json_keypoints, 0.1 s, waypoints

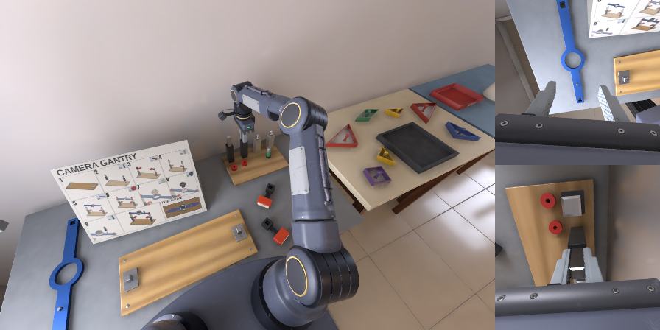R 648 -281 134, 0 0 -100, 100 1 0, 17. L 439 441 322, 0 0 -100, -27 -96 0, 62. Base. Camera 43 -30 760, 57 -25 -78, -41 -91 0
{"right": {"points": [647.4, -281.2, 254.0, 629.3, -281.5, 133.9, 666.2, -281.3, 134.0]}, "left": {"points": [439.0, 440.6, 442.4, 427.7, 401.3, 322.3, 450.0, 480.0, 322.4]}, "base": [0.0, 0.0, 0.000]}

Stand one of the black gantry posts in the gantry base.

{"right": {"points": [647.1, -281.9, 254.1, 637.6, -282.0, 134.0, 657.6, -281.9, 134.1]}, "left": {"points": [439.2, 441.6, 441.4, 428.5, 401.5, 321.7, 450.7, 480.2, 321.2]}, "base": [0.6, -0.4, 0.000]}
